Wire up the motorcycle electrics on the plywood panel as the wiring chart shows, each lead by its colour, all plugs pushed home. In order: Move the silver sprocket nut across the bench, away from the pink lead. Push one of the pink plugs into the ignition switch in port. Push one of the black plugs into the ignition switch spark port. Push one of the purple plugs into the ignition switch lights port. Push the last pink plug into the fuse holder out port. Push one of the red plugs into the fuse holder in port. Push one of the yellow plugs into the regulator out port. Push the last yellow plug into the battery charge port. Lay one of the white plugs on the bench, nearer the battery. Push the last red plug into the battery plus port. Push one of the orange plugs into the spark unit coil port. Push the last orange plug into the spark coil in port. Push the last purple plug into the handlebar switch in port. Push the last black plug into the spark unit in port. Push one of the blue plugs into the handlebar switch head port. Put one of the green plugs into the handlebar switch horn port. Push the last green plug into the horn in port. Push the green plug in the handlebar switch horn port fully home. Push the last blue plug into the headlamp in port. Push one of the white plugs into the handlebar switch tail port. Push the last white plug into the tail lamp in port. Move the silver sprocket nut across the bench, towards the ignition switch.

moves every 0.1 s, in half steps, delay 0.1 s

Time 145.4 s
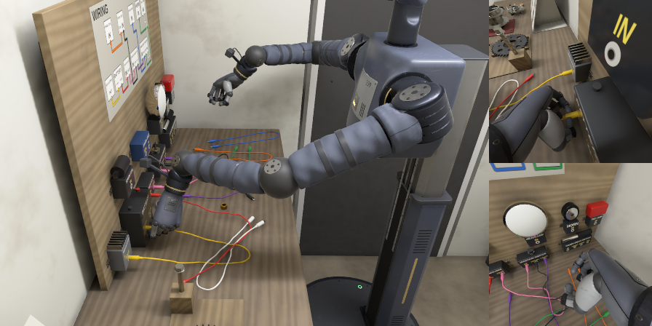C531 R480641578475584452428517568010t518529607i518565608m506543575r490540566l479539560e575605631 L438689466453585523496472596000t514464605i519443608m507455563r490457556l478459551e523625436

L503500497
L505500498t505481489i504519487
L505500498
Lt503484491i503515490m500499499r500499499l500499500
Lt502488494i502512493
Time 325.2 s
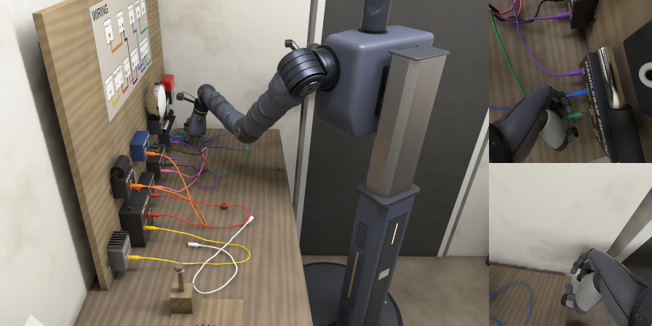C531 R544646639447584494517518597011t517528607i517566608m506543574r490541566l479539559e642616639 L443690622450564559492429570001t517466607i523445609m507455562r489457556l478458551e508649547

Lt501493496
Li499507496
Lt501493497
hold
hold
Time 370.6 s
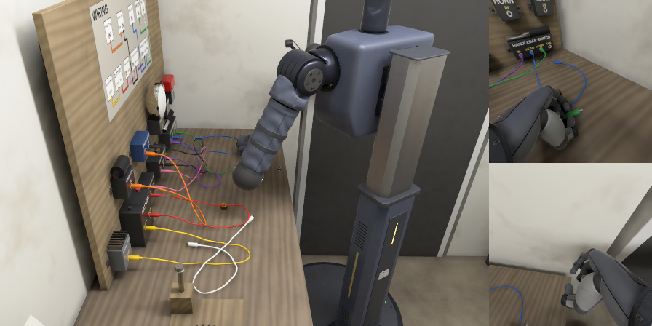C531 R545646639447584494517518597011t517528607i517566608m506543574r490541566l479539559e642616639 L511700605516585550595501468002t517463607i518436606m506456574r490460566l478461560e507660495

Lt501497497i501505499m500500497r500500497l501500498
Lt500498500i500503501m500500501r500501500l501500500
Li500503502m500500501r500500501l500500501
Lt500504501i499499501
Lt500498498i500504499m500500498r500499499l500500499
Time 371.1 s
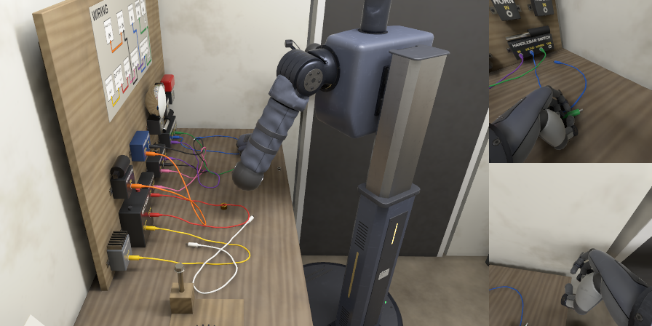C531 R545646639447584494517518597011t517528607i517566608m506543574r490541566l479539559e642616639 L511700605516585550595501468000t518462606i518438607m506456574r490460566l479461559e507660495

Lt501493496i501508497m500500497r500500497l501500497
Lt501490495i502510496m500500497r500500497
Lm500500497r500500497l501499497
Lm500500497r500500497
Lm500500497l500500498
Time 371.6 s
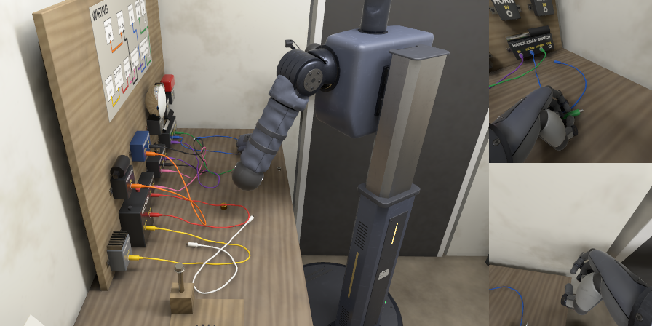C531 R545646639447584494517518597011t517528607i517566608m506543574r490541566l479539559e642616639 L511700605516586549595501468000t518462605i519439606m507456570r490460562l479460556e507660495

Li501509496m500500497r500500497l500500498
L504508500m500500497l500500498
L504504500
L505496498m500500497r500499497l500499498
L504488500
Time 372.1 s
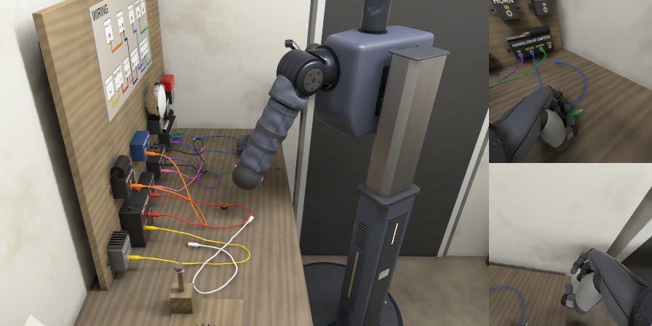C531 R545646639447584494517518597011t517528607i517566608m506543574r490541566l479539559e642616639 L511700605516586549595500468000t518462605i518440606m507456565r490460559l478460553e507660495

L500480500
L500472500t501491495i502509496m500499499r500499499l500499499
L500472500
L500482500
Lt501490495i501510495r500499499
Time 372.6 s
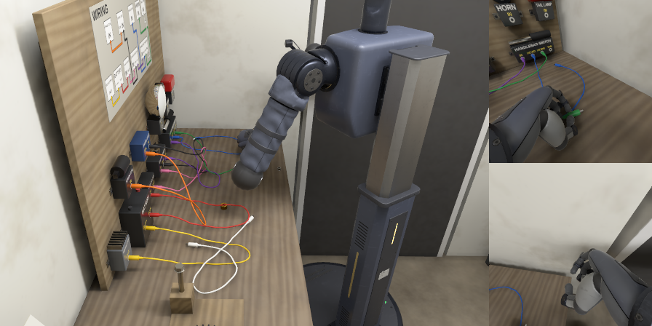C531 R545646639447584494517518597011t517528607i517566608m506543574r490541566l479539559e642616639 L512694605517585549595500468000t518462605i519440607m507455563r490458557l478458551e506660495

hold
hold
hold
hold
hold
L498488499498494495500
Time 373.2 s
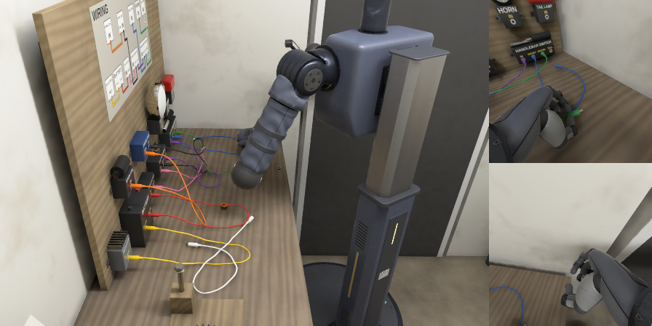C531 R545646639447584494517518597011t517528607i517566608m506543574r490541566l479539559e642616639 L512694605517585549595500468000t518462606i518440607m507455563r490457556l478458551e506660495

L498478499495488487500e498502514
L496470500494484480500
L493468501494478473500
L489468500495476472500
L487468501495476472500
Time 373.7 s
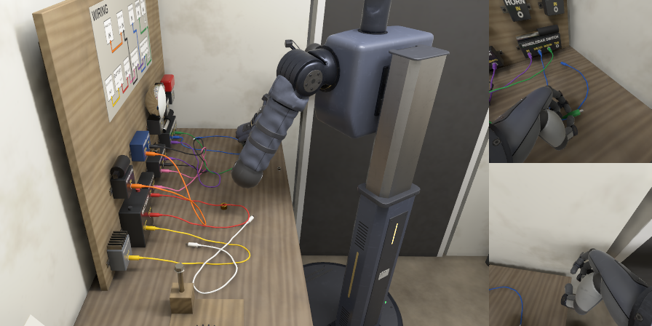C531 R545646639447584494517518597011t517528607i517566608m506543574r490541566l479539559e642616639 L510687605524584549597482483000t518462606i518440607m507455563r490457556l478458551e508661500

L485470500497476472500
L483474499499476473500
L480476500499476473500
L479476502501474474500
L478478501503474475500e505502518
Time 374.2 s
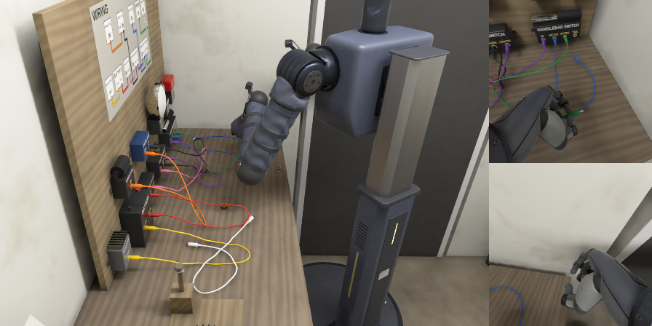C531 R545646639447584494517518597011t517528607i517566608m506543574r490541566l479539559e642616639 L506679605534577555590457505000t518462606i518440607m507455563r490457556l478458551e511663506

L478478501503474475500
L476478500504474476500
L474480499506474476500
L474480499506472476500
L473480501508470477500
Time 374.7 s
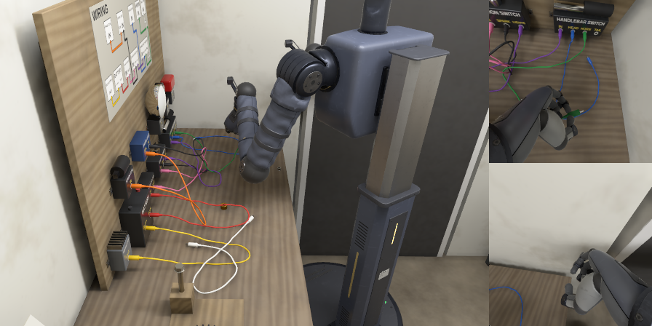C531 R545646639447584494517518597011t517528607i517566608m506543574r490541566l479539559e642616639 L499672606535565567573436524000t518462606i518440607m507455563r490457556l478458551e514664510

L471480502509470480500
L470482499510470483500
L467482501509470484500e502500505
L467482501509468484500e486494498
L462482501510466487500e488496501
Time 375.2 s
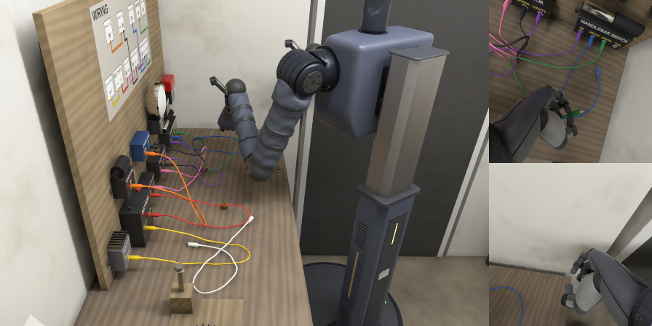C531 R545646639447584494517518597011t517528607i517566608m506543574r490541566l479539559e642616639 L490667606524553581552422535000t518462606i518440607m507455563r490457556l478458551e515664512

L462482501511466490500e504500511
L460482502510466492500e511502516
L460482502508464493500e497496512
L457484503506464496500e483492510
L455484504505464498500e486494516
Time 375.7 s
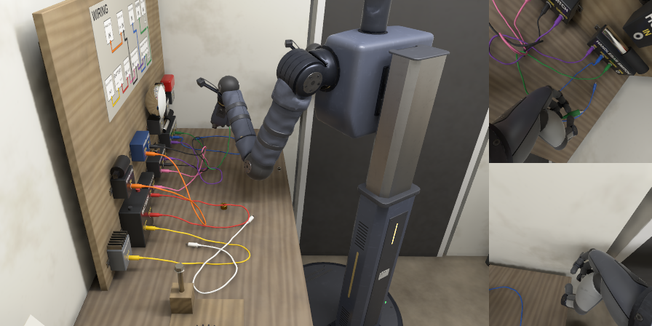C531 R545646639447584494517518597011t517528607i517566608m506543574r490541566l479539559e642616639 L478661607500544590531415542000t518462606i518440607m507455563r490457556l478458551e514663515

L453486501503462499500e497496525
L453486503503462499500e499494530
L452486505500462500500
L450488504497462501500
L448490503497464501500
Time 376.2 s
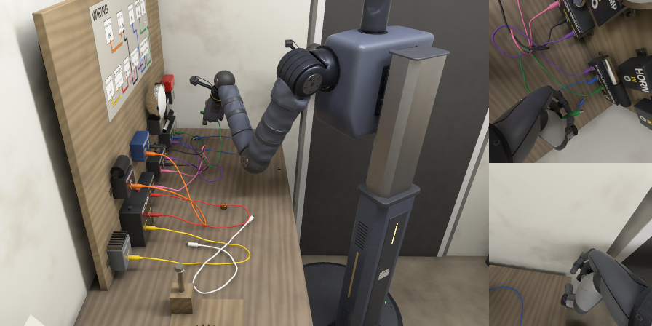C531 R545646639447584494517518597011t517528607i517566608m506543574r490541566l479539559e642616639 L464658608469542585514414548000t518462606i518440607m507455563r490457556l478458551e513661524

L446492502497464501500e500486544
L449494501497468501500
L457496503497476501500
L460500502497486501500
L464502502
